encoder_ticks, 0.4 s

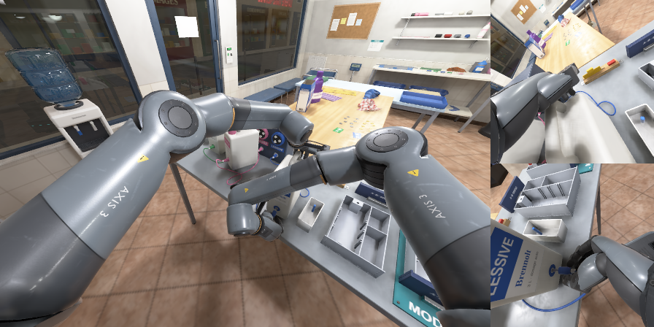R joints 95 29 -108 99 -111 88 65, 487 -80 932, 81 -11 -57, -47 -71 -53, 11, tips 19 29 124, 25 63 123, 6 50 118, -13 40 67. L joints 113 11 -118 48 -56 37 -155, 649 -189 1068, 0 0 -100, -88 47 0, 0, tips 58 -90 67, 27 -87 124, 6 -88 124, -16 -89 121. Torso joints 713. Base. Camera 136 4 1479, 77 3 -63, 4 -100 0
3124,2380,823,3177,789,3046,2791,11,19,29,124,25,63,123,6,50,118,-13,40,67,3331,2174,703,2595,1407,2471,290,0,58,-90,67,27,-87,124,6,-88,124,-16,-89,121,713,0,0,2048

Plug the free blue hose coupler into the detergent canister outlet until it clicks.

3119,2381,829,3168,800,3047,2795,8,20,32,125,25,64,124,6,50,119,-13,40,67,3331,2173,703,2594,1408,2472,289,0,58,-90,67,27,-87,124,6,-88,124,-16,-88,121,713,0,0,2048
